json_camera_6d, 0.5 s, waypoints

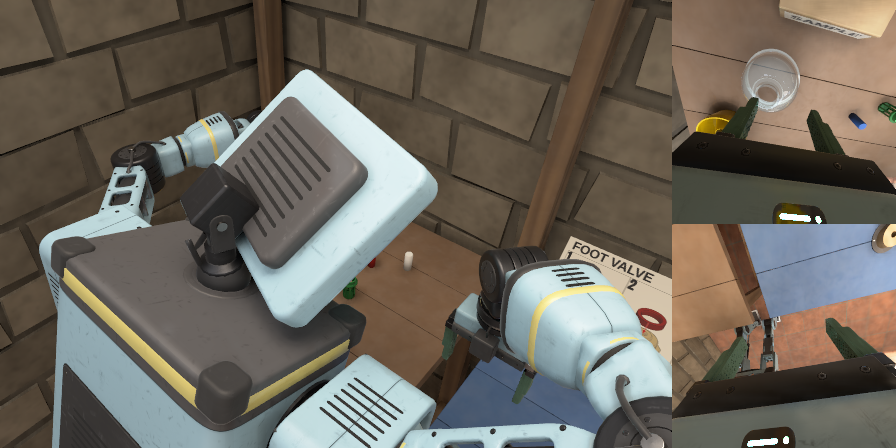R 226 228 787, -2 78 62, 76 42 -50, 110. L -183 -72 1378, -2 78 62, 76 42 -50, 69. Base. Camera 969, 2 -78 -62
{"right": {"position": [0.226, 0.228, 0.787], "rotation": [0.651, -0.461, 0.603, 0.759, 0.415, -0.501], "gripper": 0.110}, "left": {"position": [-0.183, -0.072, 1.378], "rotation": [0.652, -0.464, 0.600, 0.758, 0.417, -0.502], "gripper": 0.069}, "base": [0.000, 0.000, 0.000]}

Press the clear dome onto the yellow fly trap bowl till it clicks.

{"right": {"position": [0.226, 0.228, 0.787], "rotation": [0.651, -0.461, 0.604, 0.759, 0.415, -0.502], "gripper": 0.110}, "left": {"position": [-0.208, -0.069, 1.402], "rotation": [0.651, -0.460, 0.604, 0.759, 0.415, -0.502], "gripper": 0.069}, "base": [0.000, 0.000, 0.000]}
